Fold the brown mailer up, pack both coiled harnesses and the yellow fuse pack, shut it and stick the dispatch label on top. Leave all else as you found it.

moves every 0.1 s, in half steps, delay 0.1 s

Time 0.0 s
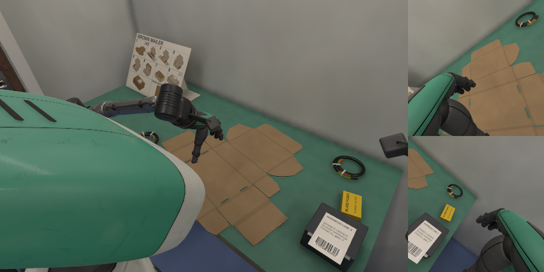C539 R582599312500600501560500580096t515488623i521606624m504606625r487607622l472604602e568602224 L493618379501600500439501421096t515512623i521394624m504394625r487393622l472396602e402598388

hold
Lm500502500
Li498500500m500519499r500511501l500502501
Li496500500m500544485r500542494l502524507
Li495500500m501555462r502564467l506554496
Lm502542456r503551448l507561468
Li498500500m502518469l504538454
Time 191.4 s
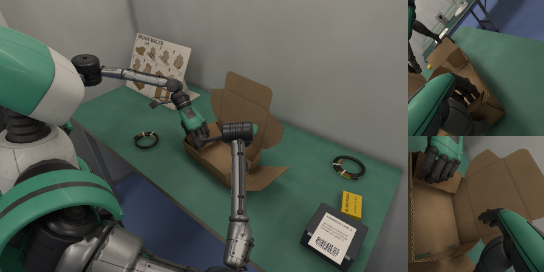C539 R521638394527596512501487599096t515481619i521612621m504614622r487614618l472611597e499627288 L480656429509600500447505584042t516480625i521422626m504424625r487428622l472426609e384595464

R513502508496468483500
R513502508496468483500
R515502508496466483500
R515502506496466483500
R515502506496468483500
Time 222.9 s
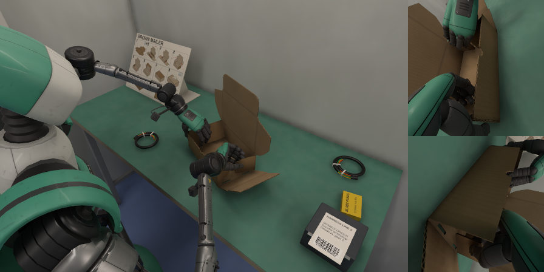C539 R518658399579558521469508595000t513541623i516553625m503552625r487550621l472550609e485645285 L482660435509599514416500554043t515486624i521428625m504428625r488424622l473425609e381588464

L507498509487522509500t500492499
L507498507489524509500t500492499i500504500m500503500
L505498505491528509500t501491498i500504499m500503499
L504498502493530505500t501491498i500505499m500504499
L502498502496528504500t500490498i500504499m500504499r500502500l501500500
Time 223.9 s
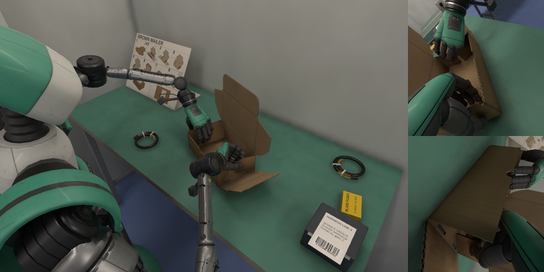C539 R518658399579558521469508595000t513541623i516553625m503552625r487550621l472550609e485645285 L482659437500600500441501581026t516473623i521434624m504430624r487427622l473425609e389596463

L504498498t500485496i499507499m500505499r500502500
Lt500483496m500505499r500503499
L504498500502504500500t500482495i500508498m500506499
R500518498 L502498502502514502500t501480494i500508498r500502500
R502514498 L502500504504522502500t501479493i500510497m500507498e521496494
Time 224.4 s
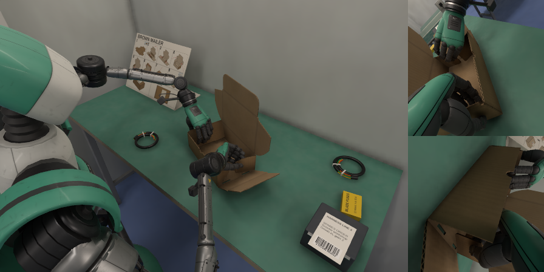C539 R518658399579558521469508595000t513541623i516553625m503552625r487550621l472550609e485645285 L482659437500600500442500581023t516472624i520435625m504432625r487430621l473425609e389596463

R502510500500500498500 L501504506502522502500t500478493i499511497m500507498r500502500
R502508500 L501508506500516504500i500513496m500507497r500503500
R500506500500500496500 L501508508492510513500t498478492i500514495m500507497
R500502500 L503508510487508523500i500516495m501508497r500502500
R502500500 L503508510485506528500t498478492i499517495r500503499
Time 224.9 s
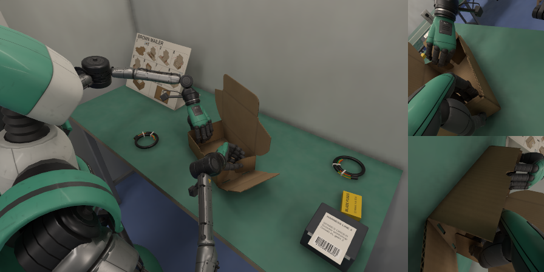C539 R518658399580557521469508595000t514541623i517553625m503552625r487550621l472550609e485645285 L482659438496600499456499590018t518467623i521435625m504434625r487434621l473425609e395596461

R502498500500500496500 L505508507484506532500
R502496500 L505508505486504535500t497479492i499518494m500509498r500503499l500501500
R502498500500500498500 L504508502488502533500t497478491i500519493m500509498
L502506502493500521500t497476490i500519493
Lt498475489i500519493m500508498r500502500l500501500
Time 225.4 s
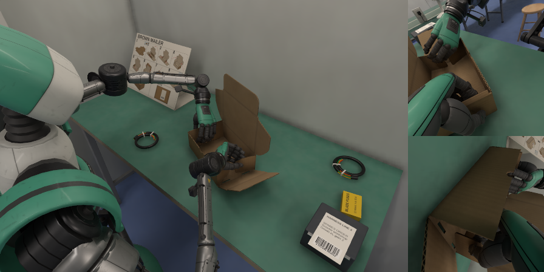C539 R518658399580556521469509595000t515541623i517553625m503552625r487550621l472550609e485645285 L482660439472595487460501592012t518464623i520437625m504437624r487436620l473425609e411601452

Lt498474488
Rt503530485
hold
R500500500 Lt497474488i499519492m501508497r501503500l500501500
hold
